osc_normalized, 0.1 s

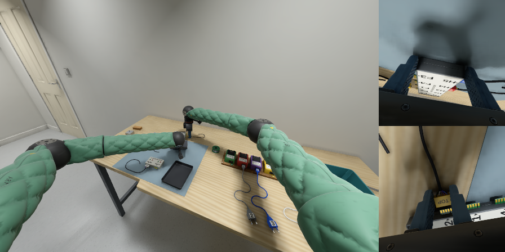R 1008 -191 22, -2 -4 -100, -98 21 1, 23. L 871 -91 19, 60 -11 -79, 20 98 1, 69. Camera 154 -19 600, 86 -17 -49, -19 -98 0

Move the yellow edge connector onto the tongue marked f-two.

[0.004, 0.008, -0.001, 0.000, 0.000, 0.000, 1.00, 0.000, 0.000, 0.000, 0.000, 0.000, 0.000, -0.08]
